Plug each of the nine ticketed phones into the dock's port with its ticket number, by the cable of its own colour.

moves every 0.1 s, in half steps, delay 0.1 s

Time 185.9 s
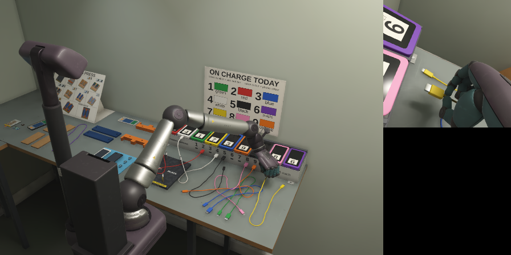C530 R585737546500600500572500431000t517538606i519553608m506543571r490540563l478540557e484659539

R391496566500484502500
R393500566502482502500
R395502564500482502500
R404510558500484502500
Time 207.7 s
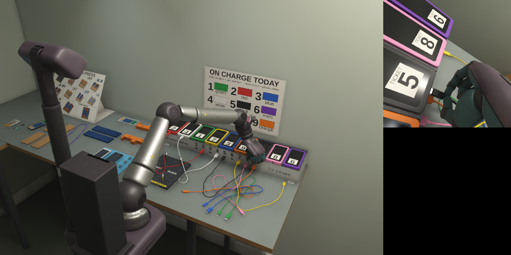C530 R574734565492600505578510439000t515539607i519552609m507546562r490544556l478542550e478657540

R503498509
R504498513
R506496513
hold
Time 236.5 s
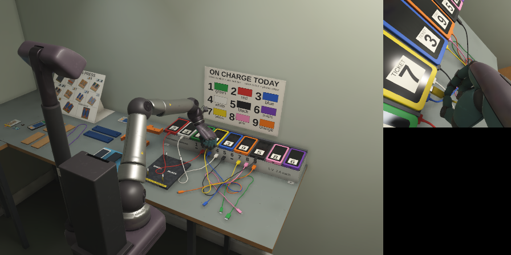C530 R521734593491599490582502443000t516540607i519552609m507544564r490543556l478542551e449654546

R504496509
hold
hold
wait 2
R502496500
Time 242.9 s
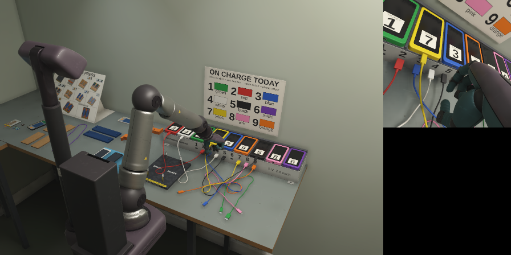C530 R526728577500600499570501571006t518532606i518562608m506544574r490540566l479539560e464623501

R510498455502432500500e577506421
R511498451502430500500
R511496449502428502500
R512496447502426502500
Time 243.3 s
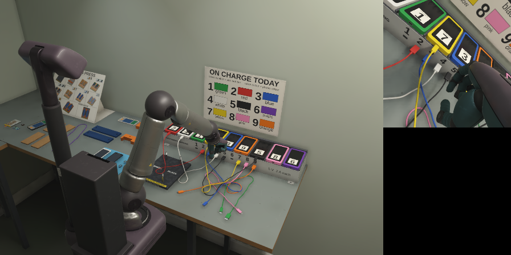C530 R528728569501600499537501593006t518532606i518562608m506544574r490540566l479539560e477623488

R510496445502424502500
R511498441502424502500
R512498435502424502500
R513498427502424502500
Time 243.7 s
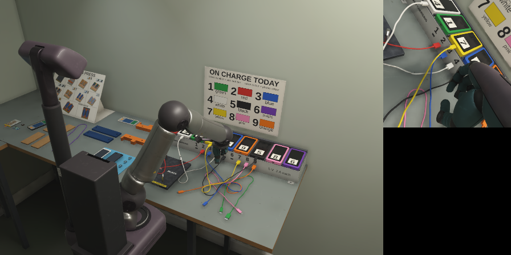C530 R530728559501600500489500599006t518532606i518562608m506544574r490540566l479539560e490628475

R515500419500424502500
R516500411500426502500
R518500404498428502500
R519500394498430502500
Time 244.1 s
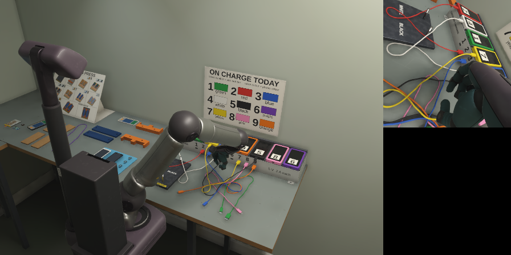C530 R533728546501600501448500585006t518532606i518562608m506544574r490540566l479539560e497633468

R519500382498436502500
R523500372497444504500
R524498366497456504500
R524504368498466502500
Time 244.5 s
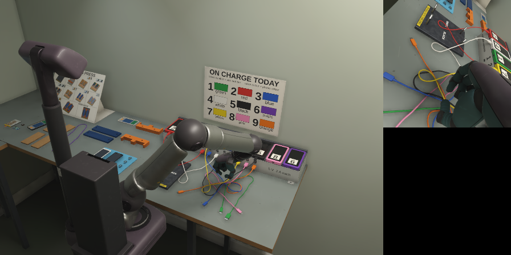C530 R537728526501600501421500561006t518532606i518562608m506544574r490540566l479539560e500636462

R523514376498476502500
R520530392498484502500
R515550419
R508562447
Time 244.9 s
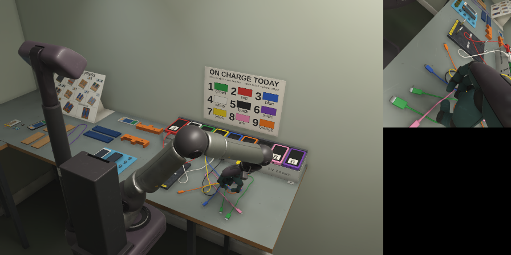C530 R541731506500600501413500549006t518532606i518562608m506544574r490540566l479539560e501638455

R504566468
R501558482
R499536492
hold
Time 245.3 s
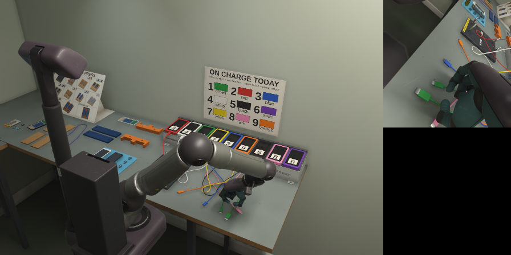C530 R542741501500600500413500549006t518532606i518562608m506544574r490540566l479539560e504642453

hold
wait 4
R496498501
hold
hold
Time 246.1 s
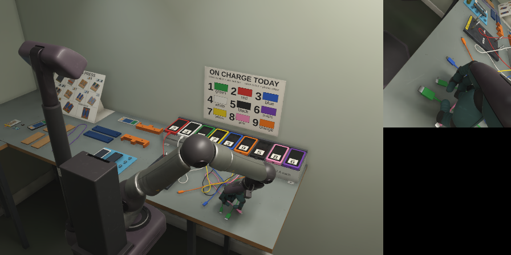C530 R541743501500600500413500549006t518532606i518562608m506544574r490540566l479539560e505642453

hold
R496518499
R494534497500502500500
R494546497
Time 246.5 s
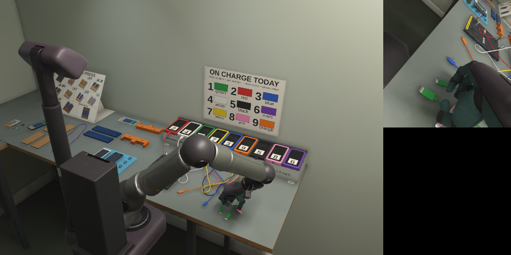C530 R541745501500600500413500549006t518532606i518562608m506544574r490540566l479539560e506643453

R496542497
R498532500
R498524500
R498512500500500498500
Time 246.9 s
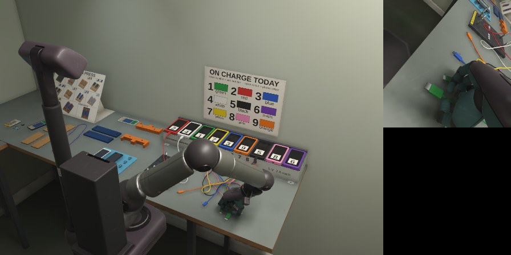C530 R541751500499600500413500549006t518532606i518562608m506544574r490540566l479539560e508646453

hold
hold
Rt499504500i500496501
hold
Rt500504500i501496501
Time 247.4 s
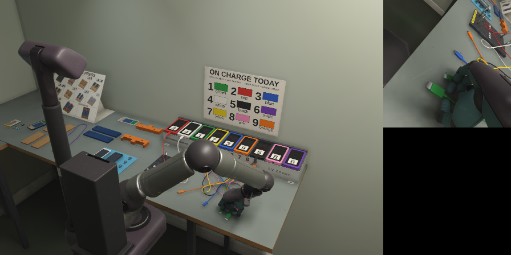C530 R541752500500600500413500549003t518534607i518559608m506544574r490540566l479539560e509646453

Rt500503500i500495500
Ri500495500
Rt500502500i500495500
Rt500503500
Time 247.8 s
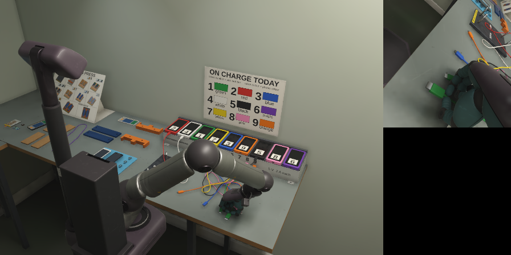C530 R541752500500600500413500549000t517537607i519554608m506543574r490540566l479539560e509646453

Rt501503498i501496498
Rt501504497i501495497m500500498r500500499l500500499
Rr500500498l500500498
Rm500500498
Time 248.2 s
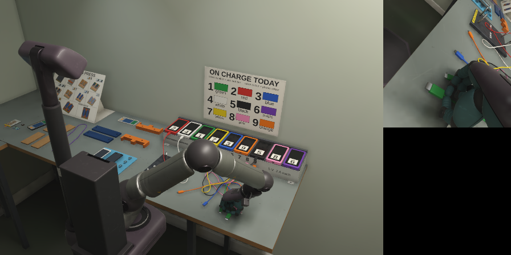C530 R541752500500600500413500549000t518538606i519552608m506544573r490540565l478539559e509646453

Rt500504498r500500498
Rm500500499
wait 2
R498484500
R498464502
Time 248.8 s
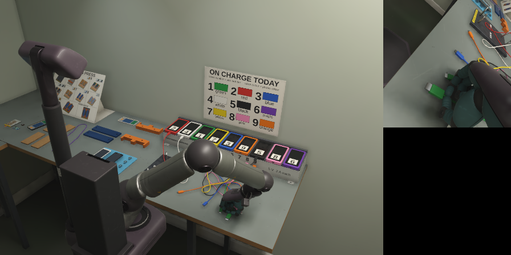C530 R541752500500600500413500549000t518538606i519552607m506544571r490540563l478539558e508646453

R495432505
R492408513
R484392530500502500500
R477394551l501501499
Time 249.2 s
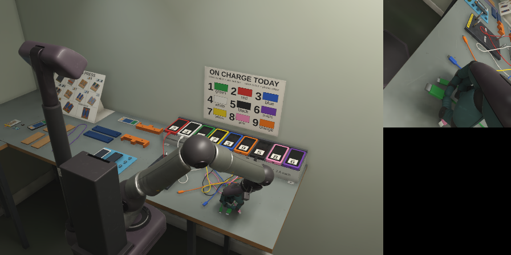C530 R540741502500600500413500549000t518538606i519552608m506544571r490540563l478539558e502639454

R463420581500506500500m500500499
R452452605500512500500
R446480620500522500500
R445492626502532502500m500500499r500500499
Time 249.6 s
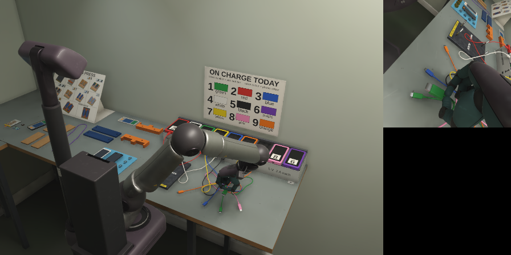C530 R534728516501600500415501553000t518538606i519552608m506544571r490540563l479540557e497634460

R445498626502542500500
R445500624502550500500
R449498615502562500500
R455498602502570500500
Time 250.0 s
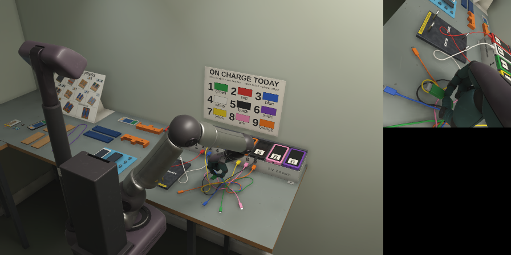C530 R527728535500600500428500569000t518538606i519552608m507544570r490540562l479540557e495631465

R459498592502576500500
R462498587502576498500m500500501
R465500579502578498500
R469500572502578498500
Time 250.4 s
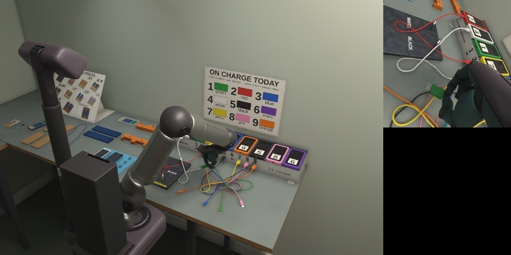C530 R519728553500600500468500595000t518538606i519552608m507544570r490540562l479540557e485625473

R472500562502578498500
R474498556502576498500
R477498551500572498500
R477498547500568500500e434484551
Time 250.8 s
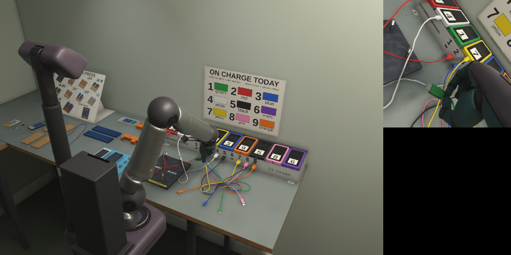C530 R514728564500600500512500599000t517538606i519552608m507544571r490540562l479540557e474621480

R480498541502560498500e438488552
R483498536502552498500e440492550
R486496532502548498500e438494552
R486496530500544500500e438498552
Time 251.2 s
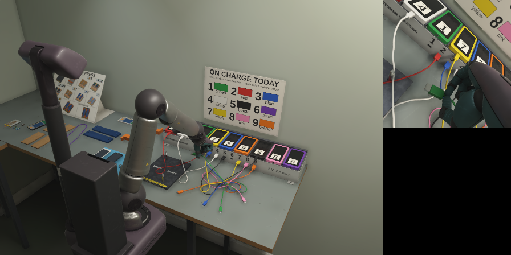C530 R511728571500600500542500591000t517538606i519552608m507544571r490540562l479540557e467620487

R487496528502546500500e436502551
R487496526500548500500e436504551
R487498526500550498500e438508550
R487498528500558498500
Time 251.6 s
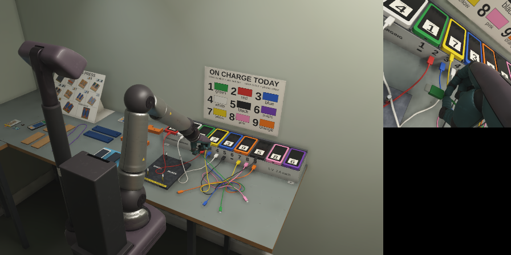C530 R509728577499600500567500574000t517538606i519552608m507544571r490540562l479540557e454620498

R484498532502566498500
R481496535502574498500
R481496537500576498500
R481498537500578498500
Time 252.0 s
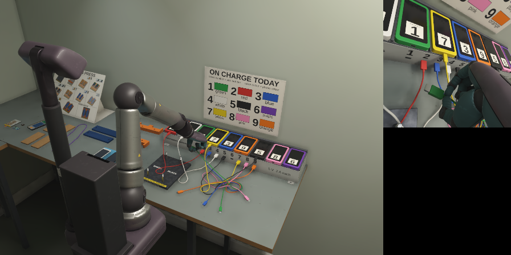C530 R506728582500600501590500543000t517538606i519552608m507544571r490540562l479540557e443624509

R481500539500578500500
R479502537500578500500
R479504535500576500500
R482518533500570500500
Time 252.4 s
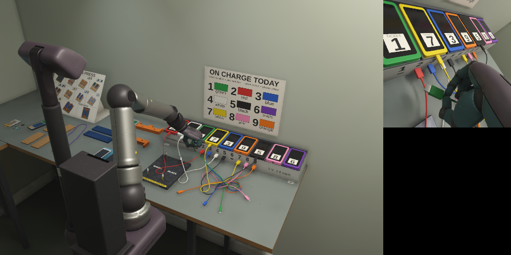C530 R503728589501600501600499499000t517538606i519552608m507544571r490540562l479540557e436632522

R484534530500564500500
R487556524500552500500
R491570517500542500500
R494574511500532502500
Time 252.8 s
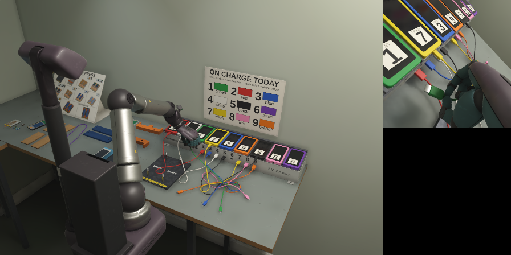C530 R500734594502600500593499463000t517538606i519552608m507544571r490540562l479540557e434643535

R496570509500528502500
R497550506
R498526502502510500500
hold
